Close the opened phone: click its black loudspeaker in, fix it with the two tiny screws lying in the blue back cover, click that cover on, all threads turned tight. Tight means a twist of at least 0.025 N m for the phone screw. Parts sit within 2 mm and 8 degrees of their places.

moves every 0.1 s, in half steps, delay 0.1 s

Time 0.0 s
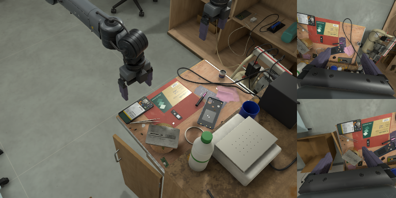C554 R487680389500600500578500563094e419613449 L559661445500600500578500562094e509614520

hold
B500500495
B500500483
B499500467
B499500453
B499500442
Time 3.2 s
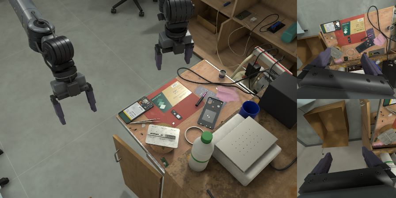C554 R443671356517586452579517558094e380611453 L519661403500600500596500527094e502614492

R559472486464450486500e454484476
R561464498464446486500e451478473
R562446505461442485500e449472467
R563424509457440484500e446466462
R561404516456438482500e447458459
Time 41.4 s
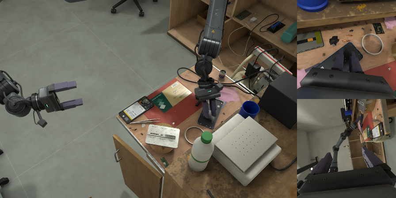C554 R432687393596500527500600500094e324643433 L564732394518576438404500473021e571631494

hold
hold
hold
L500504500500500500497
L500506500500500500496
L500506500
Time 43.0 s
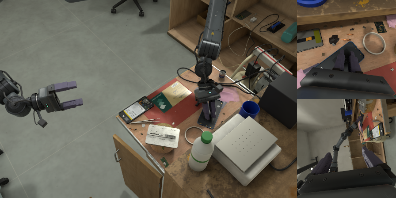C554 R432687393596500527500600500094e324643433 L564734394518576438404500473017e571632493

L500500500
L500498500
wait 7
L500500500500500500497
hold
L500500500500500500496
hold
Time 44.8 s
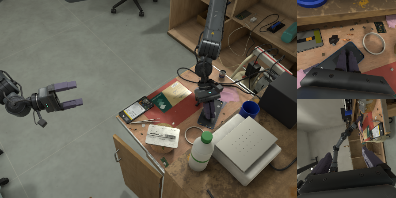C554 R432687393596500527500600500094e324643433 L564734394518577438404500473005e571632493

hold
hold
hold
L500500500500500500497
hold
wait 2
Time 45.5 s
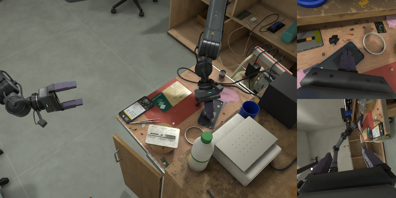C554 R432687393596500527500600500094e324643433 L564734394518577438404500473000e571632493

hold
L500502500
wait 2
R524506506486500496460 L498488501
R547510512472500492460 L497474503
R557512515467500489460 L499464511
R556512513465500490460 L498462523
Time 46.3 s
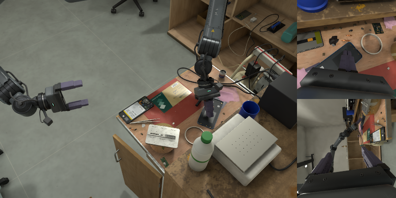C554 R439689394596500527504599486084e326644431 L563730394518577438404500473000e571630494

R551514514467500492460 L486464530500500506500
R551512514467500492460 L477466532496500511500
R554512514465500490460 L473472523494500521500
R554512514465500490460 L468478514492500531500
R554512512468500490469 L465482508490500532500
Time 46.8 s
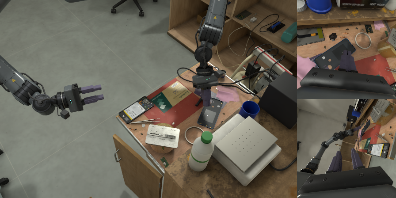C554 R454692398596500528513588454024e335646426 L558721402508576436405488473000e576626505

R553512513468500490500 L464482507490500535500e507498530
R553514513465502490500 L464480507490500535500
R553512513465502490500 L464478507490502535500
R554512514467500492500 L464480507490502535500
R553512513467500492500e550504484 L464480507490500535500
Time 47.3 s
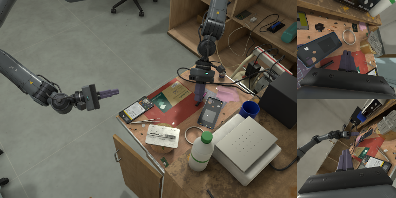C554 R469696402596500527520567428000e347649422 L548716404484569429414455476000e578627514

R553512513468500490500 L464480507490500535500
R553512513468500490500 L465480508490500535500
R554514514465500490500 L464482510490500535500
R554512514465502490500 L465480508487500534500
R554512514467500492500 L465482506487500534500
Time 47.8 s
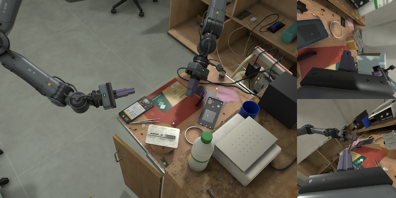C554 R485699405596500527525538411000e360652419 L538710406464553423434427481000e579629520

R553512513468500490500 L465484508490500535500
R552510511468500490500 L465484508490500535500
R551510514469500492500 L467484507490500535500
R549510514476502494500 L467484507490500535500
R544508512483502496500 L467484507490500535500e495520488
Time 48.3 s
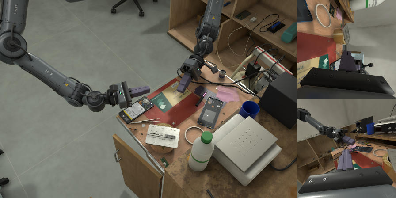C554 R499702409596500528528507404000e374655418 L528705408450531419462408489000e578634521

R542504512490500498500 L468486509489500533500
R540502510496500498500 L468484509487500534500
R540500510 L468484509489500536500
R535500510 L471484509490500532500
R521500506 L484490506496500520500
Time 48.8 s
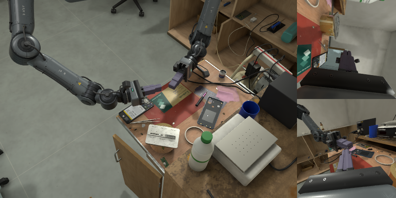C554 R511703412596500527527500404000e385658420 L519701411444505417495400498000e576642518

L494496502498500507500
hold
hold
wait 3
R504500502
R507500502
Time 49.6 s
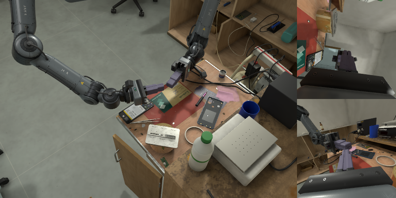C554 R513703413596500527527501404000e387658421 L518700411444500417500400500000e575644518

R508500504
R508498504
R507498502
R507500502
hold
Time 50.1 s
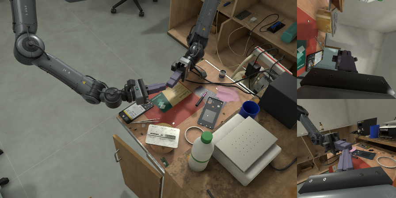C554 R515703413596500527527501404000e388658421 L518700411444500417500400500000e575644518

R504500502
hold
hold
R497500500 L499500498
R494500500500500500510
R494500500500500500509
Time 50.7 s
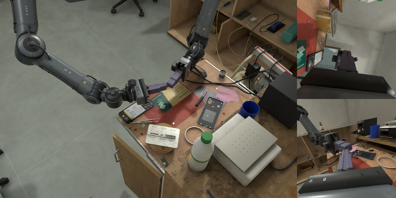C554 R515703413596500527527501404000e389659421 L518700411444500417500400500000e575644518

hold
hold
hold
R502500499
R503500500
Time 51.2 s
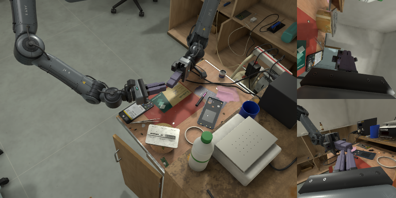C554 R514703413596500527527501404008e388658421 L518700411444500417500400500000e575644518

R504500502
R504500502
R503500500
hold
hold
hold
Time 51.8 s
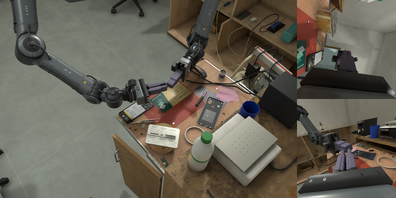C554 R515703414596500527527501404008e389659421 L518700411444500417500400500000e575644518

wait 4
R502498499500498500500
hold
hold
hold
R500502500498500501503
R500500500500500500503
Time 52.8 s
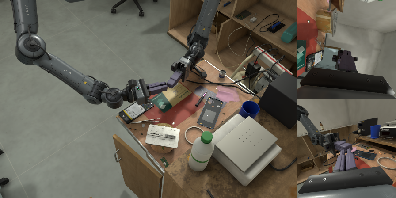C554 R515703413596500528528501404008e389659421 L518700411444500417500400500000e575644518

R500500500500500500503
R500500500500500500503
R500500500500500500503
R500500500500500500495
hold
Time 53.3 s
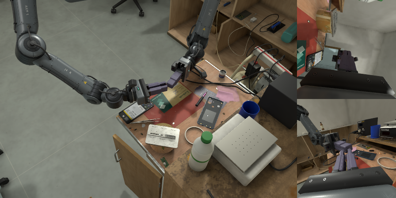C554 R515703413596500528528500404011e389658421 L518700411444500417500400500000e575644518

hold
hold
hold
L500500500500500500513
hold
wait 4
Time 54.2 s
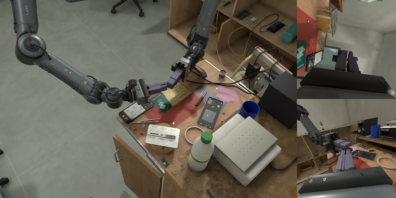C554 R515703413596500528528500404003e389658421 L518700411444500417500400500013e575644518

hold
hold
R483500496 L514500504
R468500490501500502500 L525500508
R465504490501504507500 L525502508501500502500
R469508492504508515500 L521504506504500502497
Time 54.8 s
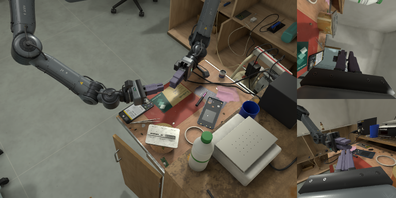C554 R511703412596501527527501404003e386658420 L522700412444500417500400500013e576644519

R472514492508512522500e470460481 L510506502511496504500
R477516491508514528500e475454479 L495510497519492507500
R476518494509516529500 L482514494526490509500
R474518494509516529500 L474514494529490509500
R475518495507516530500 L472514495529490509497
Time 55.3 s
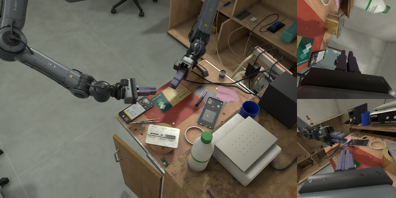C554 R504707410596522516513513402003e377647415 L521703412449511415507402483010e577642521

R476518494507516530500 L474516494530490511500
R475518492509516529500 L474516494530490511497e502486487
R474518494509516529500 L474516494530490511500
R472518495509516529500 L472516492530490511500
R472518495510516531500 L472516495530490511500
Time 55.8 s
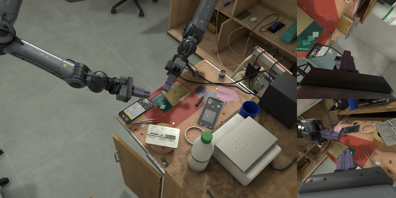C554 R496712408588548504492522403003e373637413 L513707410455530416520412457000e577639519

R472516495509516532500 L471516496530490511500
R474516494507516530500 L472516495529490509500
R474516494509516529500 L472514495529490509500
R471516496509516529500e526464496 L472514495532490510500
R471516496507516530500e524466498 L472514495532490510500
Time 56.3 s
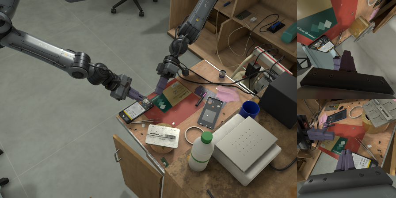C554 R488717407571570497470526408003e374628411 L505712409459549423533430437000e576638513

R472516495507516530500e528474499 L471514496530490511500
R472514498510516531500 L471516496530488511500
R469516497510516531500 L472516498530488511500
R471514496507516530500 L472512498530490511500
R469514497507516530500 L472514498530490511500
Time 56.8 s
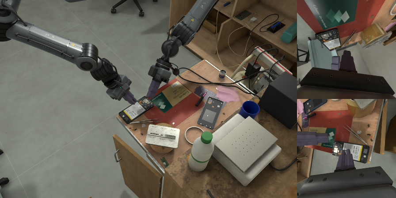C554 R480721406547588494449521417003e382621411 L497716408460566436547455424000e574638503

R471512496509518529500 L472514498530490511500
R469514497509518529500 L469514497530490511500e480490449
R469514497509516532500 L469514497530490511500e477492448
R469512497509516532500 L472514498529490509500
R470512499509516529500 L473516496528490508500
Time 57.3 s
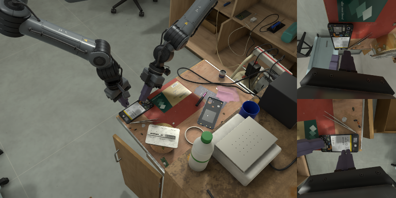C554 R471725405519598497432511428003e393618413 L489720407458578453558483420000e568636490

R472514501508514528500 L473520496525492508500
R476518499505512522500 L476526494516494507500
R484520500504508515500 L484534493508498504500
R491526502 L485540494504500502500
R498526501500500503500 L486538493
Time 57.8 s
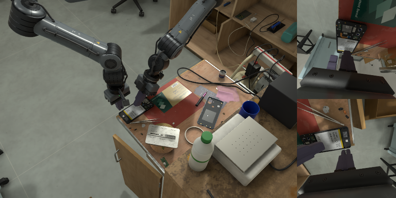C554 R465730405499600502423501436003e403620415 L483727406456582464563500422000e562640481

R500516500 L492524494
R500506500500500500500
hold
hold
hold
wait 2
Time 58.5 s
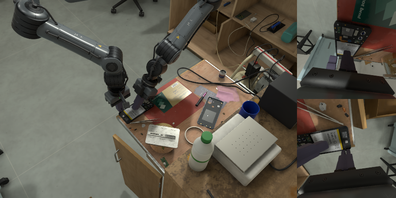C554 R465733405499600502423500436003e405623416 L481731405456582464563500422000e560643479

L500506500
L500510503
L500512503
L501508502
L500504500
hold
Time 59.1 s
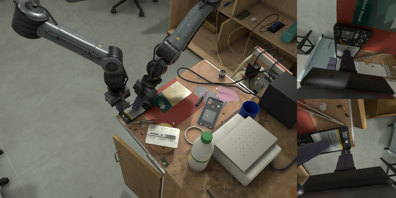C554 R465733405499600502423500436003e405623416 L482733405456582464563500422000e559644479

R500500500
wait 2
R501504502
R503508500
R501510502
R500506500
hold
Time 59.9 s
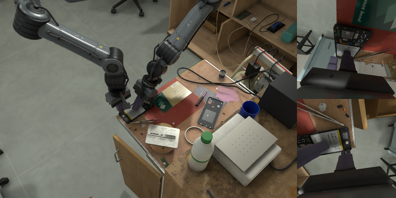C554 R465734405499600502423500436003e405624416 L482733405456582464563500422000e559644479

hold
R500502503
hold
hold
hold
R499498498502500499500
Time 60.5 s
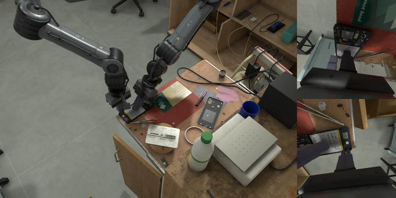C554 R465735405499600502423500436003e405624416 L482733405456582464563500422000e559644479

hold
hold
hold
R498502501498500501500
hold
R500500503497500500500
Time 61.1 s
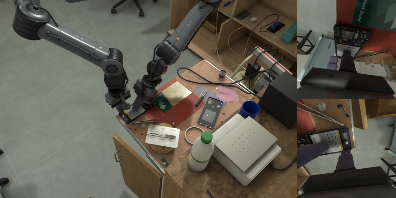C554 R465735405499600502423500436003e405624416 L482733405456582464563500422000e559644479

hold
R500500500
hold
hold
R500500500501500502500
R500500500504500502500
